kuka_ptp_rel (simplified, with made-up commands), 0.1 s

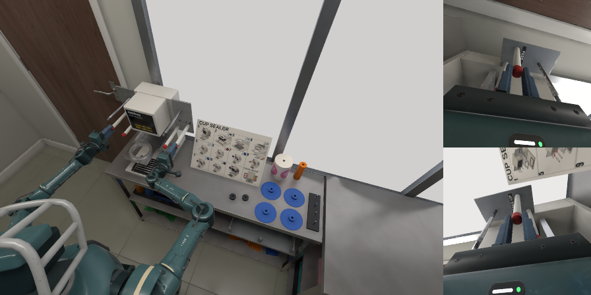R joints 81 18 -95 85 -11 -74 9, 678 -56 220, 100 -10 0, 0 0 -100, 20. L joints 50 46 -45 82 -1 -20 -29, 717 321 220, 100 -10 0, 0 0 100, 20. Torso joints 340. Base. Camera 22 -426 1077, 63 12 -76, 22 -98 3

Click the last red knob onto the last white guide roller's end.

R: PTP_REL {A1 -0.02, A2 0.42, A3 0.06, A4 1.47, A5 -0.10, A6 -1.04, A7 -0.20}
R: GRIP(0.0)
L: PTP_REL {A1 -0.76, A2 0.76, A3 0.50, A4 1.60, A5 -0.16, A6 -0.62, A7 0.29}
L: GRIP(0.0)
